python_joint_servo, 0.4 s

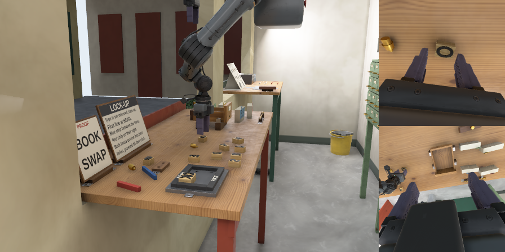R joints -30 139 41 111 -73 38 147, 447 -294 550, 0 0 -100, 0 -100 0, 94. L joints 41 19 -86 90 -73 -45 -38, 304 46 52, 0 0 -100, -17 -99 0, 50. Torso joints 731. Base. Camera -73 1505 395, 28 -94 -21, -96 -29 -1
right.servo_j([-0.521, 2.428, 0.724, 1.934, -1.276, 0.661, 2.560])
right.gripper.move(0.094)
left.servo_j([0.711, 0.333, -1.496, 1.564, -1.282, -0.793, -0.662])
left.gripper.move(0.050)
torso.move(0.731)
base.move(0.000, 0.000, 0.000)

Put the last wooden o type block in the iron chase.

left.servo_j([0.692, 0.307, -1.525, 1.472, -1.176, -0.787, -0.759])
left.gripper.move(0.010)
